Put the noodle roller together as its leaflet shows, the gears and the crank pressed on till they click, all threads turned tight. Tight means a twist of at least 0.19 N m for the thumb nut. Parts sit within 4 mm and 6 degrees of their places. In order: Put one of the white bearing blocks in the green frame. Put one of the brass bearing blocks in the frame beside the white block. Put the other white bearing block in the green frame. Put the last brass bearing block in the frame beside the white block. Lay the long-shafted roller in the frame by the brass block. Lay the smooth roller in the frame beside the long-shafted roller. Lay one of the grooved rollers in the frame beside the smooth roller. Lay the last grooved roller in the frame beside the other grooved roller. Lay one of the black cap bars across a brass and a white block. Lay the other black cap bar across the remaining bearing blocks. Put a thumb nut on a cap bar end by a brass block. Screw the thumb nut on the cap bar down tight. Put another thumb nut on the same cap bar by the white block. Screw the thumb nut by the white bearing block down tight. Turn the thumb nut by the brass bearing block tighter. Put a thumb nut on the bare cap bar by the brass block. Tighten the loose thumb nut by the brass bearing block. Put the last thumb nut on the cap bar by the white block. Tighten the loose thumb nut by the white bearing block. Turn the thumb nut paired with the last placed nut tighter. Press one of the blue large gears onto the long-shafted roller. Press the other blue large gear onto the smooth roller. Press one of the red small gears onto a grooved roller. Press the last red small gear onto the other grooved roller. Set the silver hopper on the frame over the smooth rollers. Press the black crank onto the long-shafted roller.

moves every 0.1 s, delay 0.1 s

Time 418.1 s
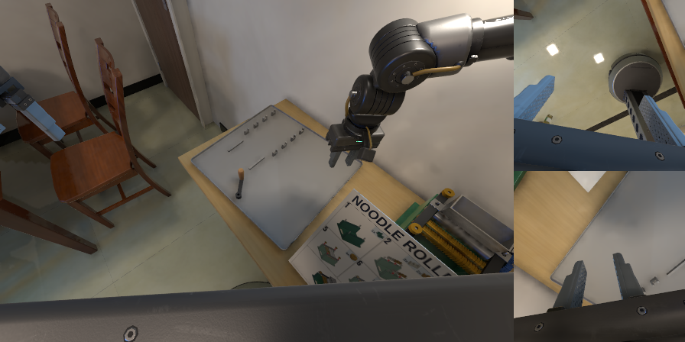C556 R554621337500600500401500488036e607527322 L394575319500600500599500489110e362499267 E497556

R491503500500504500500
R481508500500510500500
R467515500500517500500
R456519500500523500500
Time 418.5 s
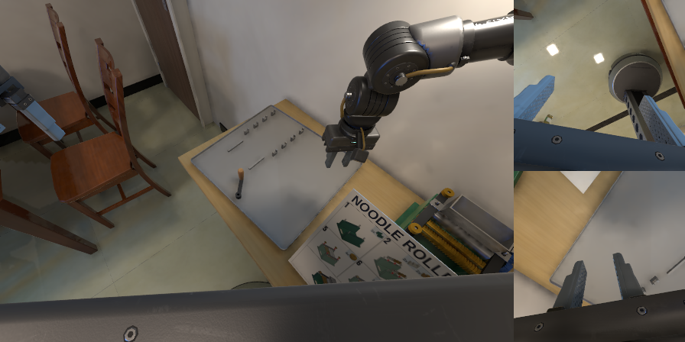C556 R550622337500600500400500494036e604528325 L394574319500600500599500489110e362499267 E497556

R445524500500528500500
R439526500501530500500e442522522
R439526500501531500500e438522517
R439526500501531500500
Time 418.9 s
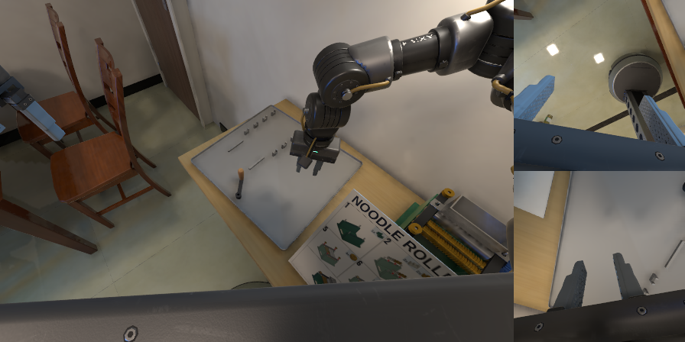C556 R530632337501600499405501530036e585536333 L394574319500600500599500489110e362499267 E497556

R438526500500532501500
R438526500500532501500
R440526500501531501500
R441527500501530500500
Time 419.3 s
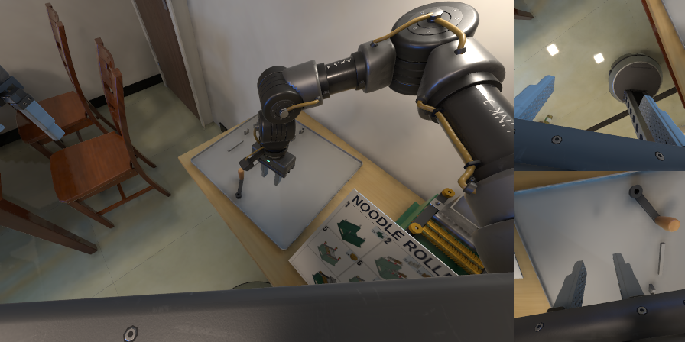C556 R506642337500600499427501568036e560547336 L394574319500600500599500489110e362498267 E497556

R449526500501526500500
R460526500500521500500
R478524500501512501500
R492521501501505501500
